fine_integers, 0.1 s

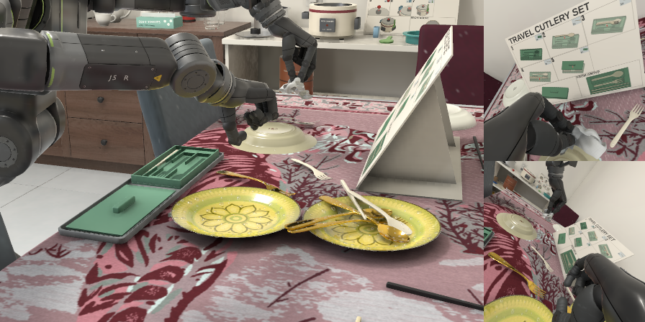R 460 -254 888, 21 27 -94, 58 74 34, 9, tips 18 30 106, 18 64 108, 7 44 74, -10 41 66, -22 39 60. L 559 94 914, -2 -21 -98, -99 -9 4, 0, tips 16 -38 126, 25 -49 125, 7 -48 126, -10 -43 56, -22 -42 51. Base. Camera 479 -1302 1197, -3 95 -32, 100 3 -1
46043,-25374,88769,9671,28261,5033,852,1778,3022,10628,1788,6380,10818,669,4366,7394,-1023,4053,6634,-2164,3912,5956,55861,9363,91442,21962,-19934,1830,0,1611,-3781,12571,2475,-4906,12522,726,-4776,12573,-1037,-4291,5614,-2193,-4168,5102,0,0,0

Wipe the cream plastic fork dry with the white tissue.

46052,-25379,88756,9678,28266,5021,824,1809,3013,10549,1787,6378,10812,668,4373,7343,-1025,4051,6646,-2135,3916,5961,56646,11544,92869,19897,-21006,2532,0,1611,-5081,12171,2275,-4406,12322,526,-4276,12373,-1047,-4302,5578,-2127,-4102,5125,-1,-11,2
